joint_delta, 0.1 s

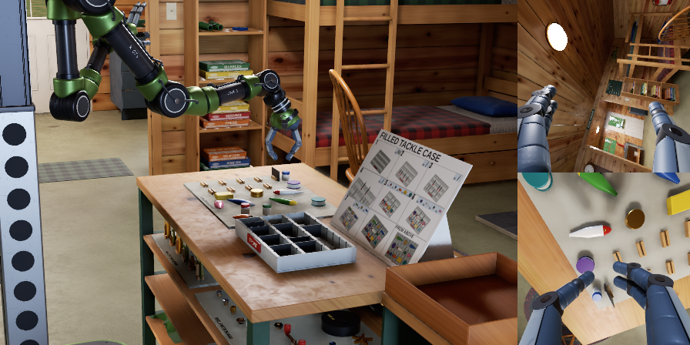R joints -15 31 68 -21 -69 -145, 687 -96 120, -6 1 -100, -95 31 6, 26, tips 0 -22 145, 12 21 147, -12 21 146. L joints 48 -6 143 0 -70 0, 411 588 478, 64 71 29, 19 22 -96, 126, tips 0 75 145, 12 -74 147, -12 -74 147. Torso joints 732. Base. Camera -250 -2331 718, 35 90 -26, 93 -36 1

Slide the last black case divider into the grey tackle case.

R442562390536576439501t500500500i500500500m500500500 L501500500501500499500i500500500m500500500 B500500500
